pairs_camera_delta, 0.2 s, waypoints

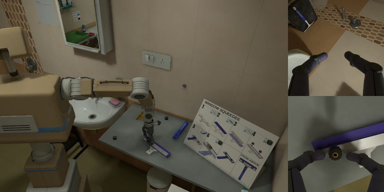R 28 292 1425, 0 82 57, 44 51 -74, 38, tips 0 -28 130, 0 27 130. L -895 -83 1539, -12 -7 99, -48 -87 -12, 35, tips 0 26 146, 0 -25 146. Base. Camera 1076, -1 -82 -57

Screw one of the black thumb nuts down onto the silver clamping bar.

R: position x=+2 y=+1 z=+2 rotation rx=+0.3 ry=-21.8 rz=-15.1 grip=+1 thumb thumb_x=+0 thumb_y=+0 thumb_z=+0 index index_x=+0 index_y=+1 index_z=+0 | L: position x=+0 y=+0 z=+0 rotation rx=+0.0 ry=+0.0 rz=+0.1 grip=-1 thumb thumb_x=+0 thumb_y=+0 thumb_z=+0 index index_x=+0 index_y=+0 index_z=+0 | base forward=+0 left=+0 turn_left=+0.1
